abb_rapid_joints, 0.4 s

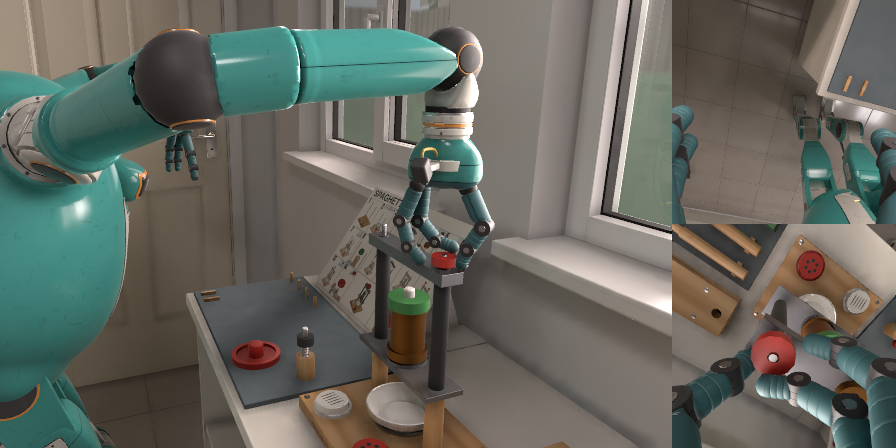R joints 68 105 -57 76 -75 93 56, 384 -618 302, 0 -1 -100, -44 90 -1, 15, tips 0 -28 146, 12 22 146, -12 -12 131. L joints 86 80 -56 127 -75 95 -22, 357 233 288, 0 0 -100, 0 -100 0, 126, tips 0 75 145, 12 -74 147, -12 -74 147. Torso joints 473. Base. Camera -100 -1084 521, 55 79 -27, 82 -57 1
T_ROB_R: MoveAbsJ [68.2,104.7,-56.8,76.2,-75.3,93.0,55.9], vmax, fine, tool0;
T_ROB_R: g_MoveTo 15.4;
T_ROB_R: Set_thumb [0.0,-27.8,145.6];
T_ROB_R: Set_index [11.5,21.6,145.8];
T_ROB_R: Set_middle [-11.5,-12.2,131.2];
T_ROB_L: MoveAbsJ [86.4,80.0,-56.0,126.7,-75.3,95.1,-21.8], vmax, fine, tool0;
T_ROB_L: g_MoveTo 126.1;
T_ROB_L: Set_thumb [0.0,75.1,145.4];
T_ROB_L: Set_index [11.5,-74.1,146.5];
T_ROB_L: Set_middle [-11.5,-74.1,146.5];
Set_torso [472.7];
Set_base [0.0,0.0,0.0];

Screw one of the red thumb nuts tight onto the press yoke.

T_ROB_R: MoveAbsJ [66.0,103.8,-54.4,76.4,-75.3,93.4,4.6], vmax, fine, tool0;
T_ROB_R: g_MoveTo 36.7;
T_ROB_R: Set_thumb [0.0,-26.7,144.5];
T_ROB_R: Set_index [11.5,27.0,146.8];
T_ROB_R: Set_middle [-11.5,26.3,146.4];
T_ROB_L: MoveAbsJ [86.4,80.0,-56.0,126.7,-75.3,95.2,-21.7], vmax, fine, tool0;
Set_base [0.1,0.2,0.0];
